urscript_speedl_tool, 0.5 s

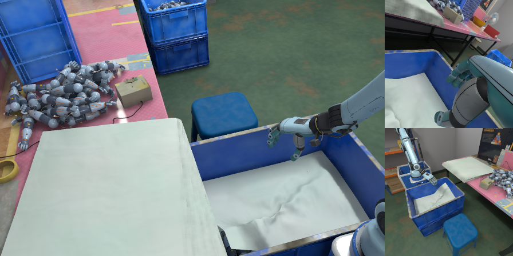R 247 938 860, -18 98 3, -73 -15 67, 70, tips 18 12 148, 25 99 149, 5 99 149, -15 100 144, -32 103 130. Camera 1654, -5 68 73, 100 8 0

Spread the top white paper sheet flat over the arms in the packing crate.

halt
